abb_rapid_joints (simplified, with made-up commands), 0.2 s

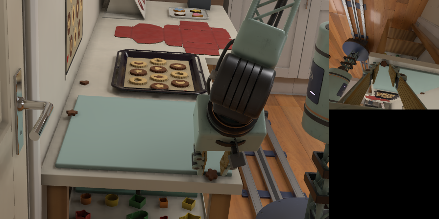R joints -59 65 72 -19 79 -24, 523 607 844, -1 -64 -77, 100 3 -4, 38. Torso joints 160. Camera 685 1638 1399, -4 -92 -39, -100 2 7
MoveAbsJ [-59.0,65.2,72.2,-19.2,78.8,-23.9], v10, fine, tool0;
g_MoveTo 38.3;
Set_torso [160.2];

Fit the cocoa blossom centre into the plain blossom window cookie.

MoveAbsJ [-59.0,65.2,72.2,-19.3,78.8,-24.1], v10, fine, tool0;
